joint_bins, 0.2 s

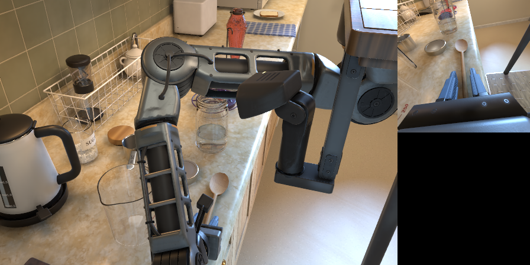R joints -17 101 -126 108 115 -110 22, 581 214 28, 8 -88 -46, -100 -9 0, 31. Torso joints 326. Camera 419 725 621, 27 -79 -55, -95 -32 -1

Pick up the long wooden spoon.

127 126 127 127 127 128 128 83 128
